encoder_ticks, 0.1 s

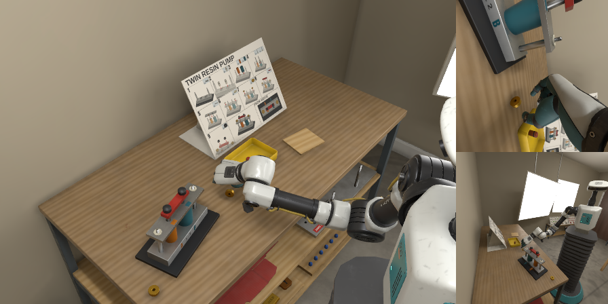R joints 7 25 98 -5 -65 -6, 481 -468 61, 2 -55 -83, 100 3 0, 26, tips 15 19 124, 15 75 125, 7 43 74, -10 40 66, -22 39 60. Torso joints 383. Base. Camera 255 481 1061, 18 -73 -66, -97 -24 0
2127,2338,3160,1994,1313,1977,26,15,19,124,15,75,125,7,43,74,-10,40,66,-22,39,60,383,0,0,2048

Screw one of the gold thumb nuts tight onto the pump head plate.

2113,2252,3100,1748,1402,1965,26,15,19,124,15,75,125,7,43,74,-10,40,65,-21,39,60,383,0,0,2048
